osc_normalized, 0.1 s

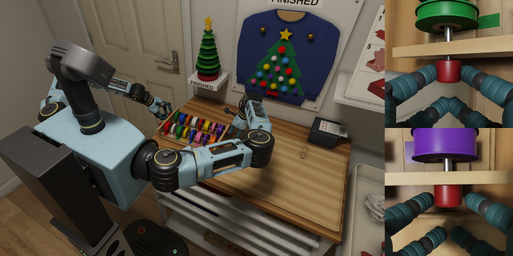R 560 -249 40, 0 27 -96, 100 4 1, 28, tips 19 -21 131, 19 23 131, -19 9 128, -19 -10 127. L 542 130 38, 48 -35 -80, -86 -3 -51, 17, tips 18 16 130, 19 -17 130, -19 -5 130, -19 5 130. Base. Camera -219 -510 802, 63 40 -66, 51 -86 -4

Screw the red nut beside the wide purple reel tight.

[0.000, -0.002, -0.002, 0.001, -0.204, -0.005, 0.51, 0.000, 0.000, 0.000, 0.000, 0.000, 0.000, 0.000, 0.047, 0.013, 0.000, -0.041, 0.013, -0.003, -0.005, 0.001, -0.012, 0.225, 0.002, 0.97, 0.000, 0.000, 0.000, 0.000, 0.000, 0.000, 0.000, 0.000, 0.000, 0.000, 0.000, 0.000, 0.000, 0.000, 0.000]
